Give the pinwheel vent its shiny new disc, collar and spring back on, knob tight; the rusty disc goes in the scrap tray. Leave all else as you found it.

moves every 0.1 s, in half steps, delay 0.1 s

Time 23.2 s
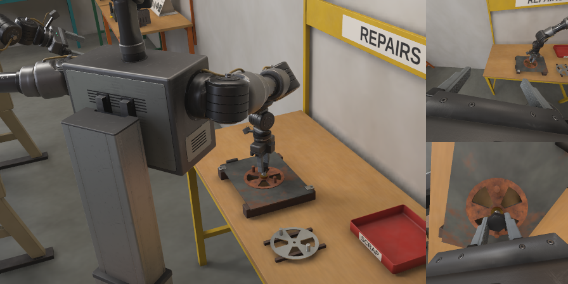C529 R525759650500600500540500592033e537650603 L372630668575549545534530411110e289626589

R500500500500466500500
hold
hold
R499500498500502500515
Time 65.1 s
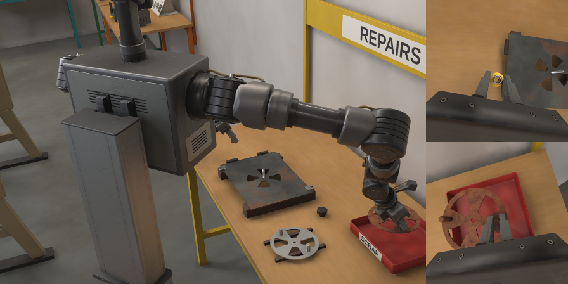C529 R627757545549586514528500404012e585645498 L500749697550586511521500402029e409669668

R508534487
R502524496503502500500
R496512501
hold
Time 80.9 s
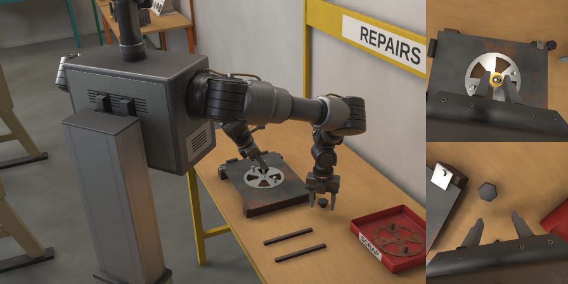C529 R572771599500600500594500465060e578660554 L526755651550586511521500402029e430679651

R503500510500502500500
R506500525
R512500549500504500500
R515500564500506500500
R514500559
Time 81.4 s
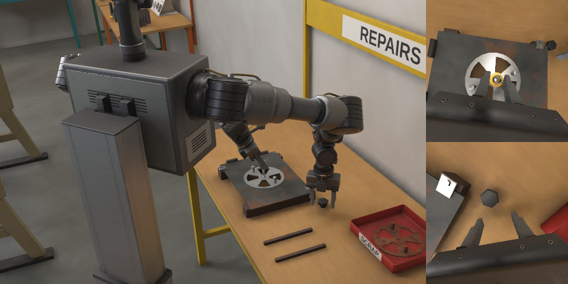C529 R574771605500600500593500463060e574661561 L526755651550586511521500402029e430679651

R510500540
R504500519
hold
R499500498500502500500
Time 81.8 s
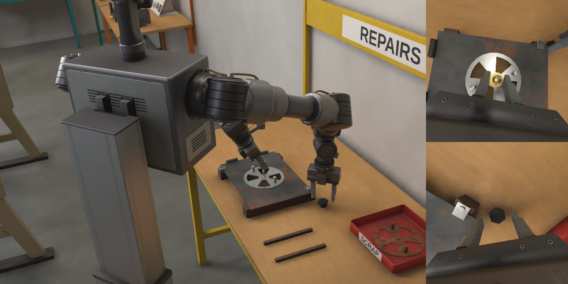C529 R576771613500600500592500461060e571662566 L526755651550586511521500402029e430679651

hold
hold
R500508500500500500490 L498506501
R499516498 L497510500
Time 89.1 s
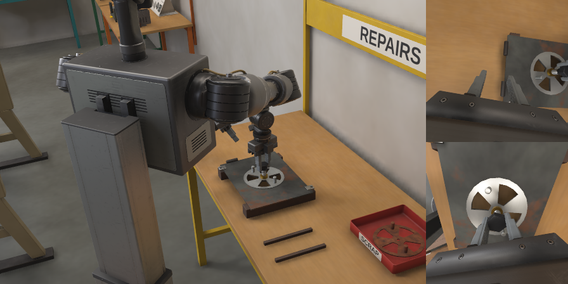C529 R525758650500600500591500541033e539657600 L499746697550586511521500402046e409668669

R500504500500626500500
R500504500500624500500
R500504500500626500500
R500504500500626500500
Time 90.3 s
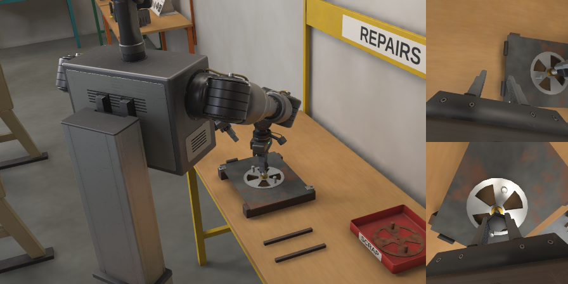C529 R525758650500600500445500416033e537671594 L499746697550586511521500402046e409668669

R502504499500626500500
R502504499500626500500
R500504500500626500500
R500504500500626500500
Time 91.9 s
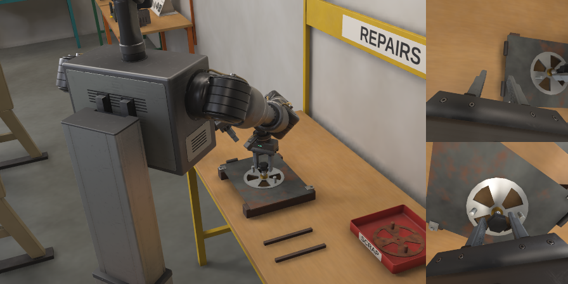C529 R525759650500600500409500541048e534676592 L499746697550586511521500402046e409668669

R500498500500380500500
R502500499500376500500
R500500500500374500500
R500498500500374500500
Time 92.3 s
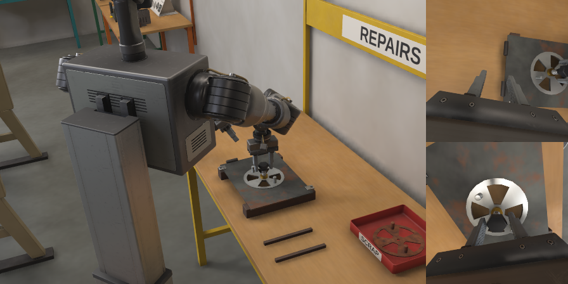C529 R525759650500600500409500458048e536673593 L499746697550586511521500402046e409668669

R500498500500374500500
R500498500500374500500
R500500500500376500500
R500498500500374500500
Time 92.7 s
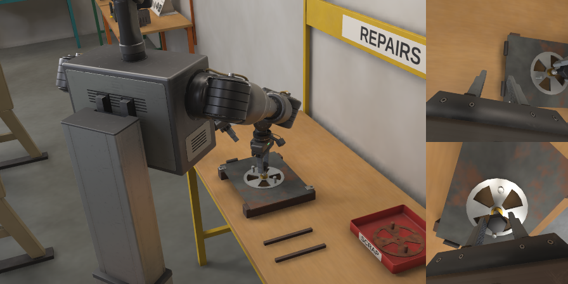C529 R525758650500600500473500404048e537669595 L499746697550586511521500402046e409668669

R499500498500374500500
R500498500500374500500
R500500500500376500500
R498498501500374500500
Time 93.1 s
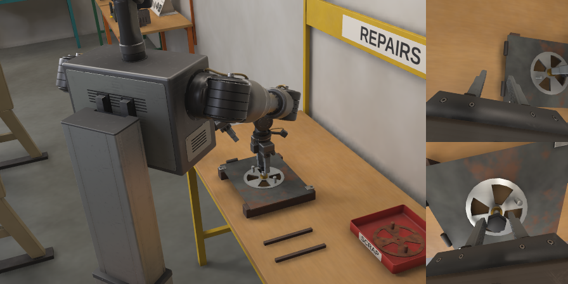C529 R525758650500600500557500418048e538665597 L499746697550586511521500402046e409668669

R499500498500374500500
R500498500500374500500
R500498500500376500500
R500498500498374501500
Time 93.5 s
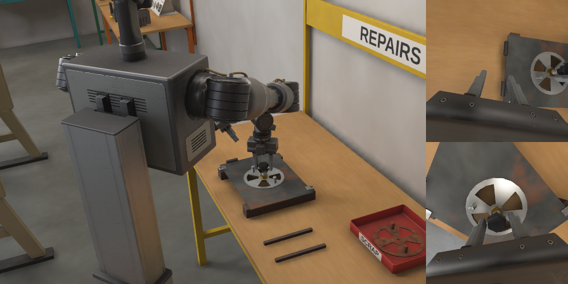C529 R525758650500600500600500491048e539660599 L499746697550586511521500402046e409668669

R500498500500376500500
R500500500501376502500
R499500498501376502500e499464516
R500500500500374500500
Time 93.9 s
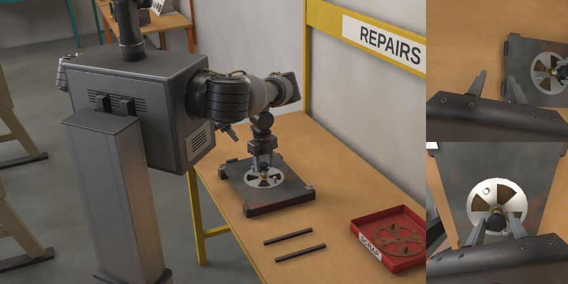C529 R525758650500600500571500570048e538654601 L499747697550586511521500402046e409668669

R500498500500374500500
R500498500500384500460
R500498500500422500460
R499500498500468500460
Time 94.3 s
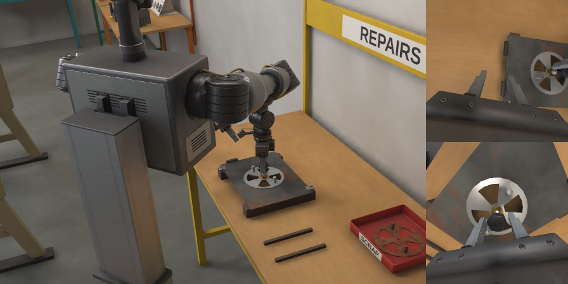C529 R525758650500600500504500600048e536648604 L499746697550586511521500402046e409668669

hold
hold
hold
R500500500500500500464
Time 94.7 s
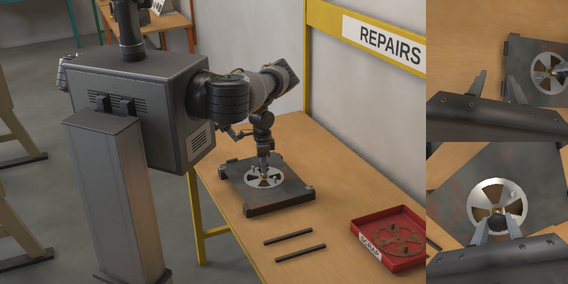C529 R525758650500600500501500600034e536648604 L500746697550586511521500402046e409668669

hold
R499500498500508500500
R499500498500550500500
R499500498500596500500
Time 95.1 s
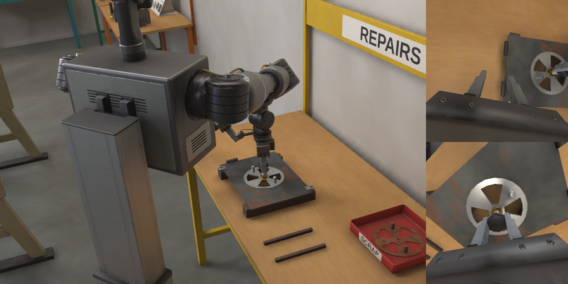C529 R525758650500600500513500599033e537648604 L499747697550586511521500402046e409668669

R499500498500624500500
R499500498500630500500
R499500498500630500500 L499498498
R499500498500630500500
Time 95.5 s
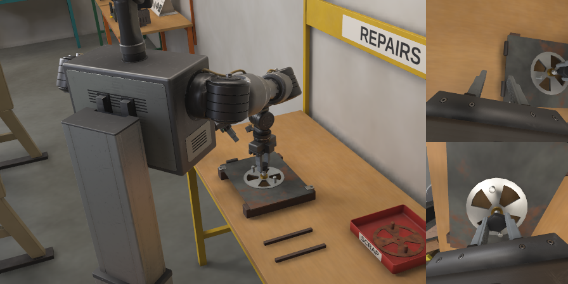C529 R525758650500600500584500554033e539655601 L500747697550586511521500402046e409668669

R499500498500630500500
R499500498500628500500
R499500498500628500500
R499500498500630500500
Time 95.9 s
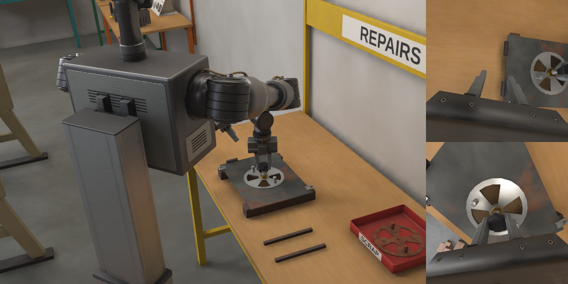C529 R525758650500600500595500468033e539660598 L499746697550586511521500402046e409668669

R499500498500628500500
R499500498500628500500
R499500498500628500500
R500500500500630500500
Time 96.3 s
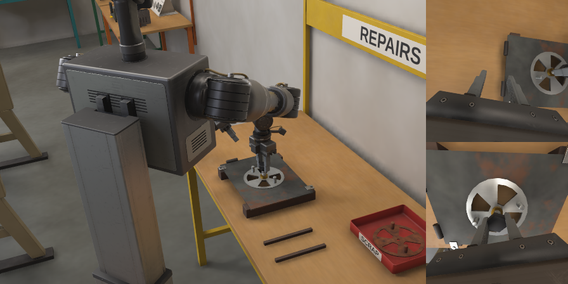C529 R525758650500600500535500406033e538666596 L499746697550586511521500402046e409668669

R500500500500630500500
R500500500500628500500
R500500500500630500500
R500500500500630500500
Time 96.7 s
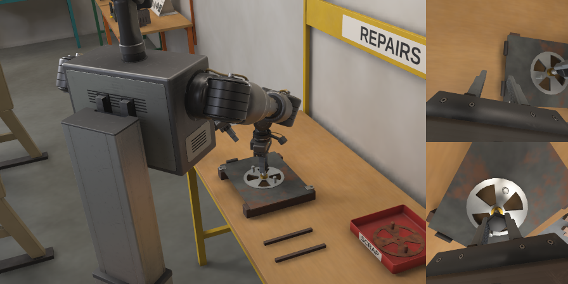C529 R525758650500600500449500414033e537670594 L499746697550586511521500402046e409668669

R500500500500630500500
R500500500500628500500
R500500500500630500500
R500500500500628500500
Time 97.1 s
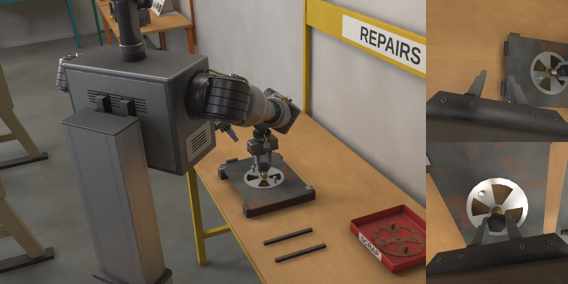C529 R525758650500600500401500486033e535674593 L499746697550586511521500402046e409668669

R500500500500630500500
R500500500500630500500
R500500500500630500500
R500500500500620500500
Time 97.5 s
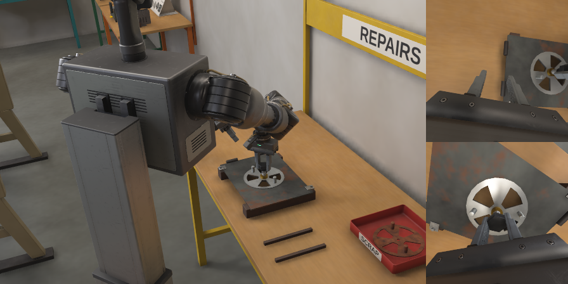C529 R525758650500600500420500561033e534677591 L499746697550586511521500402046e409668669

R500500500500578500500
R502500499500532500500
hold
hold
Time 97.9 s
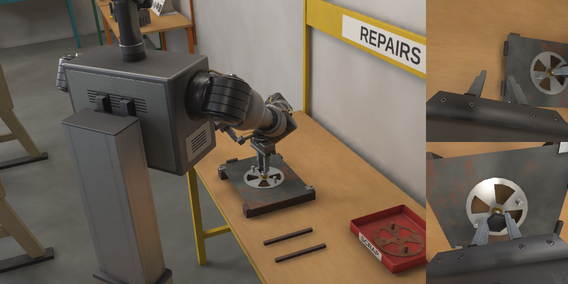C529 R525758650500600500456500590033e533680590 L499746697550586511521500402046e409668669

R502500499500500500515
hold
hold
hold
R497498500500490500500
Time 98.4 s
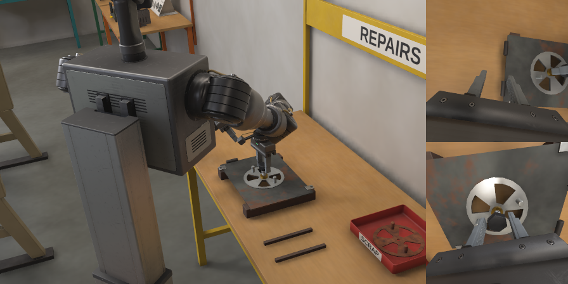C529 R525758650500600500456500590048e533680590 L499746697550586511521500402046e409668669

R497498500500450500500
R498498501500406500500
R500500500500382500500
R500500500500374500500
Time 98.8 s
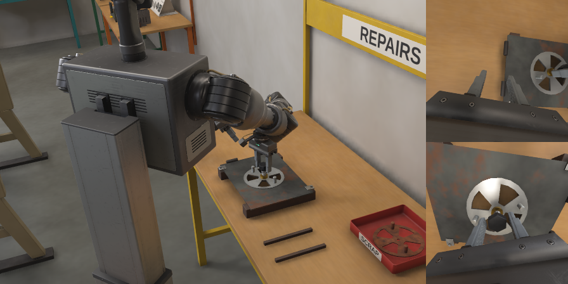C529 R525758650500600500423500564048e534677591 L499746697550586511521500402046e409668669

R500500500500374500500e513476510
R500500500500374500500
R502498499500376500500
R499498498500374500500
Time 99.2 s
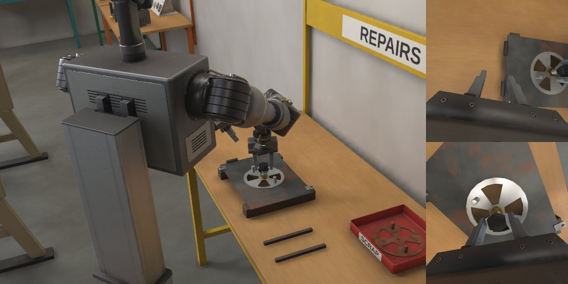C529 R525758650500600500402500482048e536673593 L499746697550586511521500402046e409668669

R500500500500374500500
R500500500500374500500
R500500500500376500500
R500498500500374500500
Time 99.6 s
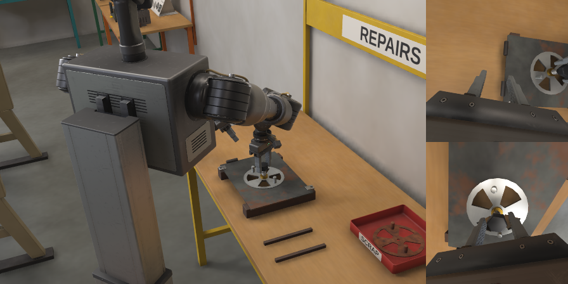C529 R525758650500600500451500413048e538670595 L499746697550586511521500402046e409668669

R500500500500374500500
R500498500500374500500
R497500500500374500500
R500498500500374500500
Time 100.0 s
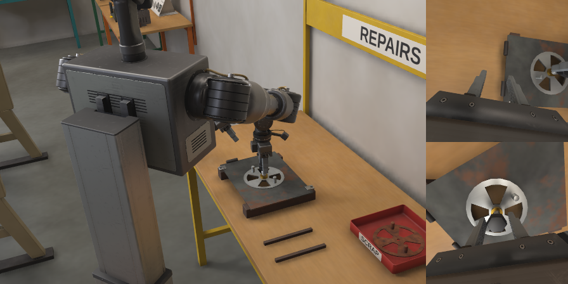C529 R525758650500600500535500406048e538665596 L499746697550586511521500402046e409668669

R500500500500376500500
R500498500500376500500
R497500500500374500500
R500500500500374500500
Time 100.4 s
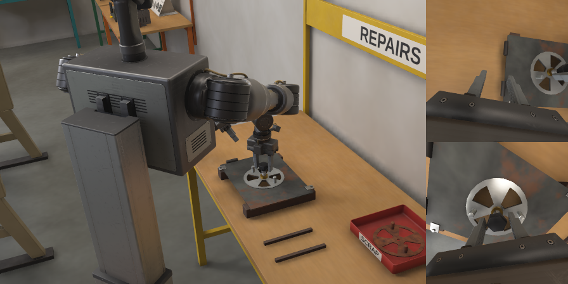C529 R525758650500600500594500467048e539661598 L499746697550586511521500402046e409668669

R500500500500374500500
R502498499500376500500
R500498500501376502500
R500500500498382501460
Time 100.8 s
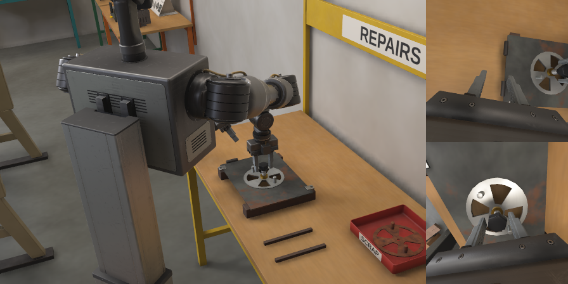C529 R525758650501600500591499541048e539657600 L499746697550586511521500402046e409668669

R500500500500424500460
R500498500500468500460
R502500499500494500462
hold
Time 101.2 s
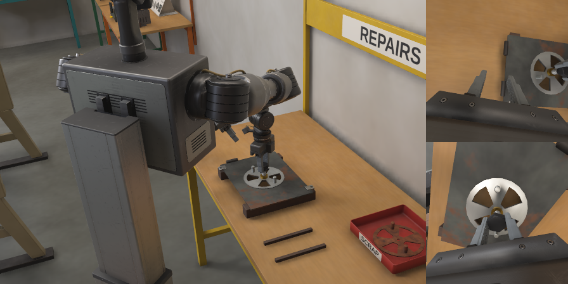C529 R525758650500600500555500583033e538653602 L499746697550586511521500402046e409668669

hold
R500500497500510500500
R500500497500548500500
R499500498500588500500
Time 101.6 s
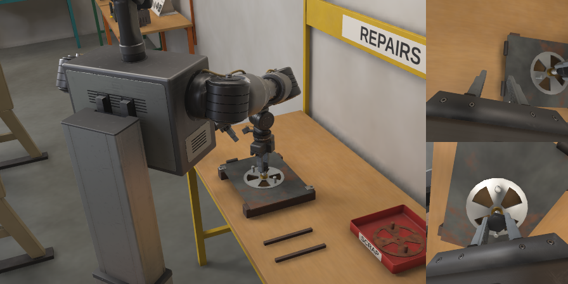C529 R525758650500600500559500581033e538654601 L499746697550586511521500402046e409668669

R499500498500612500500
R499500498500620500500
R500500497500620500500
R500500497500620500500
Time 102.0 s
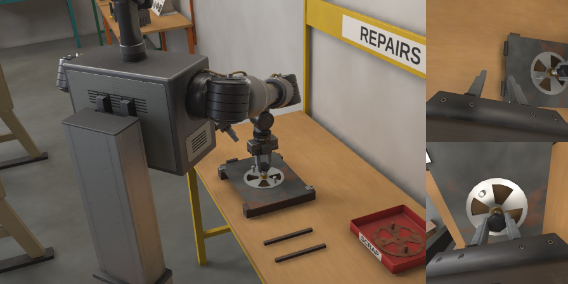C529 R525758650500600500598500517033e539659599 L500746697550586511521500402046e409668669

R500500497500618500500
R499500498500618500500
R499500498500618500500
R499500498500620500500
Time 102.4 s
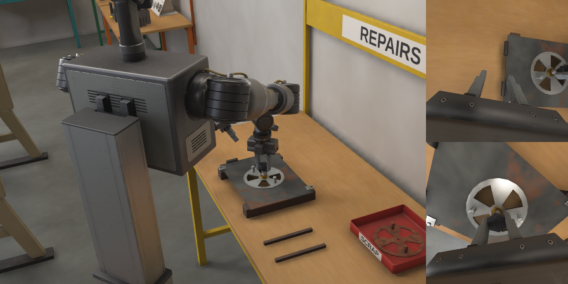C529 R525758650500600500580500439033e539664597 L499746697550586511521500402046e409668669

R499500498500618500500
R499500498500618500500
R499500498500618500500
R499500498500620500500
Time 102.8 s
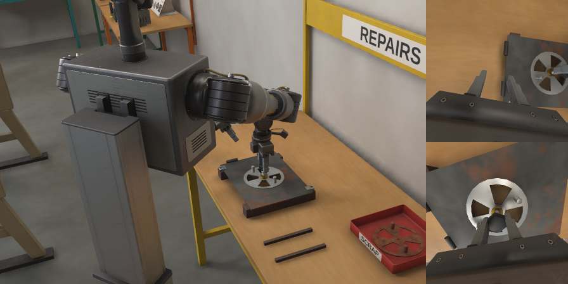C529 R525758650500600500510500401033e538668595 L499746697550586511521500402046e409668669

R499500498500620500500
R499500498500620500500e493510498
R500500500500618500500
R500500500500620500500
